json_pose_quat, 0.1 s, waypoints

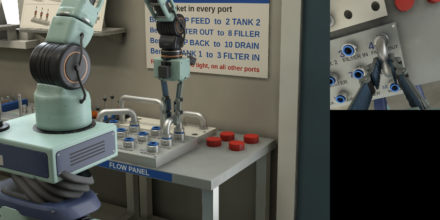R 476 -18 108, -1 0 -100, 0 -100 0, 20. Base. Camera -889 -911 527, 81 54 -24, 55 -83 -2
{"arm": {"position": [0.476, -0.018, 0.108], "rotation": [0.000, -1.000, 0.000, 0.004], "gripper": 0.020}, "base": [0.000, 0.000, 0.000]}

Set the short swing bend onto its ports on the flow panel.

{"arm": {"position": [0.476, -0.018, 0.107], "rotation": [0.000, -1.000, 0.000, 0.005], "gripper": 0.034}}
